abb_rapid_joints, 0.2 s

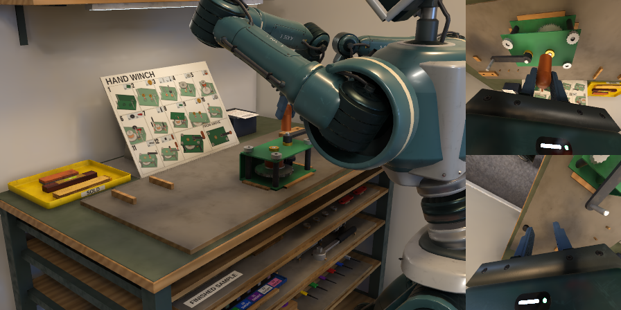R joints 109 76 -101 123 -82 94 -86, 360 -322 140, 0 0 -100, 74 68 0, 38. L joints 117 6 -98 108 -91 75 -94, 388 -80 195, 41 -13 -91, 31 95 1, 26. Torso joints 343. Base. Camera -303 941 490, 61 -72 -32, -76 -65 0
T_ROB_R: MoveAbsJ [108.9,76.1,-100.9,122.8,-82.1,93.8,-86.1], vmax, fine, tool0;
T_ROB_R: g_MoveTo 38.4;
T_ROB_L: MoveAbsJ [117.3,5.7,-97.6,108.3,-90.8,75.0,-94.3], vmax, fine, tool0;
T_ROB_L: g_MoveTo 26.1;
Set_torso [343.5];
Set_base [0.0,0.0,0.0];

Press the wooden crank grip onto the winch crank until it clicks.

T_ROB_R: MoveAbsJ [104.4,84.8,-102.9,123.0,-88.1,90.4,-105.0], vmax, fine, tool0;
T_ROB_L: MoveAbsJ [114.4,-1.2,-94.8,96.3,-89.5,72.5,-113.7], vmax, fine, tool0;
T_ROB_L: g_MoveTo 1.0;
Set_base [0.2,0.0,0.0];
